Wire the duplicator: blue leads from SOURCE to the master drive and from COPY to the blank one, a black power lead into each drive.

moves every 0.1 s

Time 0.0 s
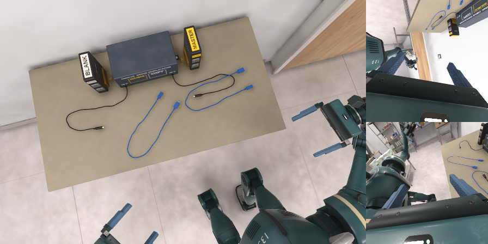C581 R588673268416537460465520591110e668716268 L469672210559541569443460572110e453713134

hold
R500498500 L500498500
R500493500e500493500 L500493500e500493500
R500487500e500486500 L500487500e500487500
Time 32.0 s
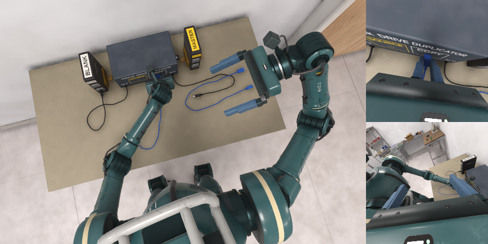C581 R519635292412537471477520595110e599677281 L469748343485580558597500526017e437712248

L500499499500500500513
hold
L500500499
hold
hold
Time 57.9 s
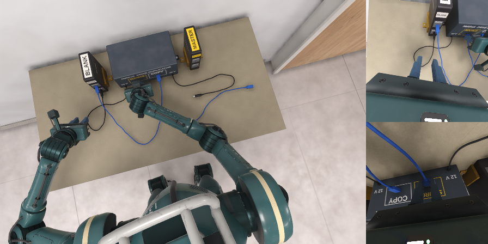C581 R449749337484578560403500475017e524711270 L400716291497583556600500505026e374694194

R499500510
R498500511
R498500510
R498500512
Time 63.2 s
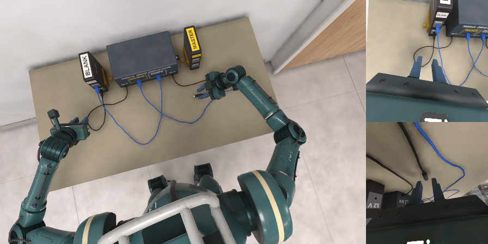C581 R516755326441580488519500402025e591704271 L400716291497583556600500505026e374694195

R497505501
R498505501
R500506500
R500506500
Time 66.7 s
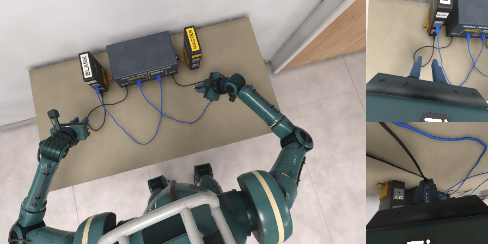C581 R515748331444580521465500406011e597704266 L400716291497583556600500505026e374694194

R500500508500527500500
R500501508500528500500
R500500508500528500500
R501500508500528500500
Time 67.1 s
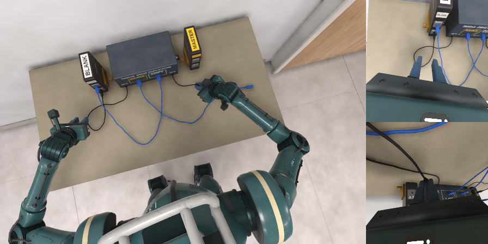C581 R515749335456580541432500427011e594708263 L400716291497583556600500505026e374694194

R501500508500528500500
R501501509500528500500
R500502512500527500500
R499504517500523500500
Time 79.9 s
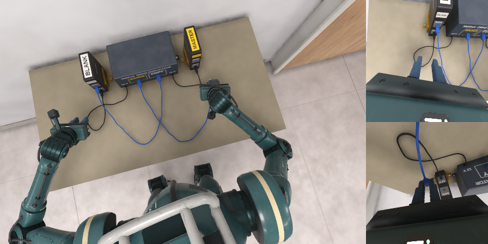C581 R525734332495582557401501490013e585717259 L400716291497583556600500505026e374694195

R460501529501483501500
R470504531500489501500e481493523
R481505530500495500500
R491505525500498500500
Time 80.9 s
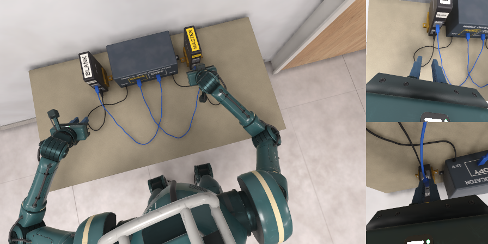C581 R513736348486582556403500476013e574714270 L400716291497583556600500505026e374694195

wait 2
R501500501
R502499503
R503499504
R504499505
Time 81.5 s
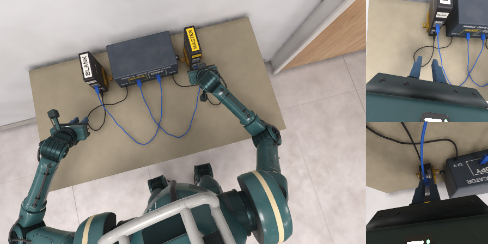C581 R514736349486582556403500476013e574714271 L400717291497583556600500505026e373694195

R502499505
R500499505
R498500505
R498500505
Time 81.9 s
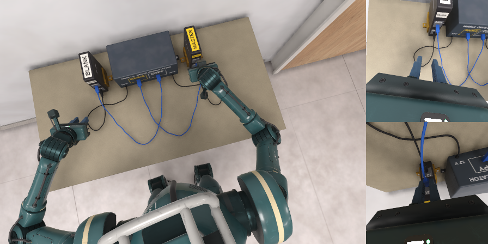C581 R514736352486582556403500476013e573713272 L400716291497583556600500505026e373694195

R498500505
R498500505
R499500506
R499500507
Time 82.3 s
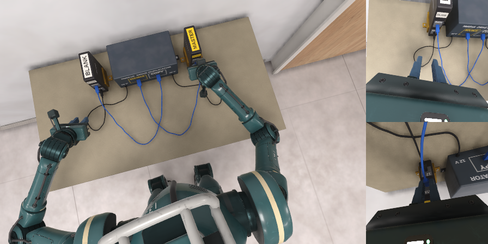C581 R514736353486582555403500476013e572713273 L400716291497583556600500505026e374694195

R498500508
R498500509
R498500510
R498500511
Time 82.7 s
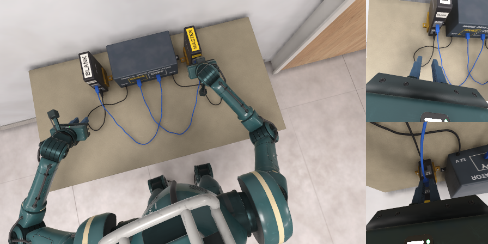C581 R513736354487583555403500476013e571712274 L400716291497583556600500505026e374694195

R500501501501500500500
R500500501
hold
hold
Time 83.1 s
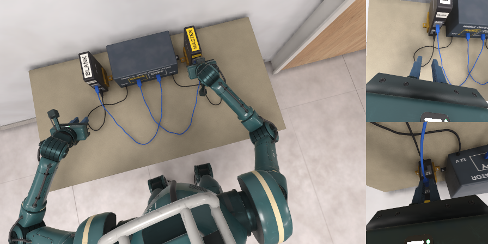C581 R513736354487582555403500476013e571712274 L400716291497583556600500505026e373694195

hold
hold
R500500500501500501500
R501500499
hold
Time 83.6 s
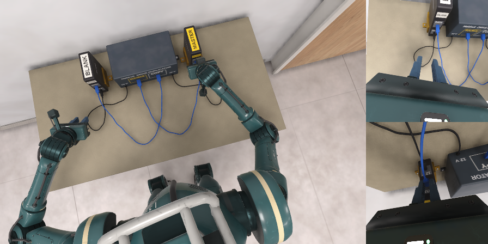C581 R513736354486582556403500476013e572713273 L400717291497583556600500505026e373694195

hold
R500500499500500500513
hold
hold
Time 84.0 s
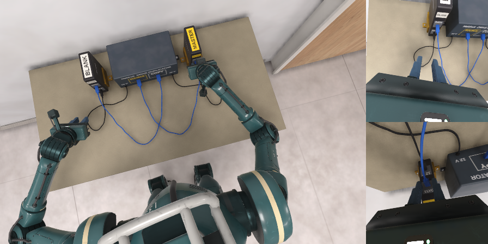C581 R513736354486582556403500476026e572713273 L400716291497583556600500505026e373694195

hold
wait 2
R503490493
R506479484
R511472475
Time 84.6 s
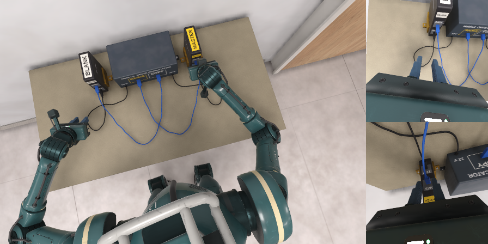C581 R514732351486582556403500476026e574713272 L400717291497583556600500505026e373694195

R517472469
R523476464499500500500
R527480463498500499500
R526485466
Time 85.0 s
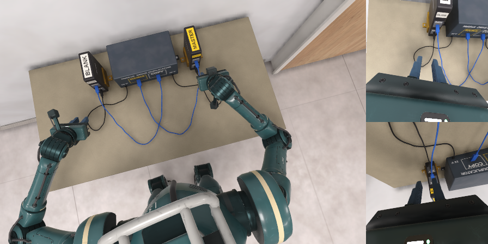C581 R523721336486582556403500476026e584712267 L400716291497583556600500504026e374694194

R523489470
R518493477498500500500
R513495484
R507497492
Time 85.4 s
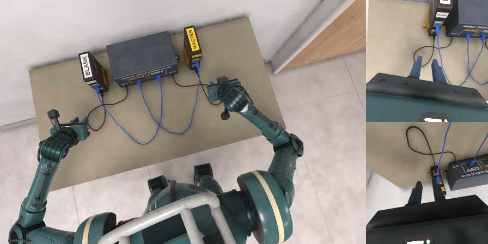C581 R531718326486583554403500475026e592711262 L400716291497583556600500505026e374694194

hold
hold
hold
hold
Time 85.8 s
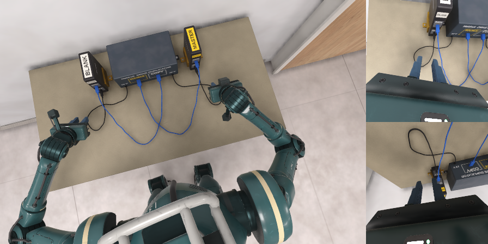C581 R531717326486583554403500475026e593710262 L400717291497583556600500505026e373694195

hold
hold
hold
hold
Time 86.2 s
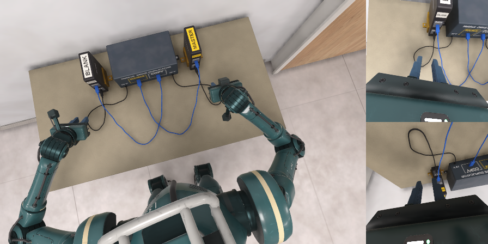C581 R531717326486583554403500475026e593710262 L400716291497583556600500505026e373694195

done
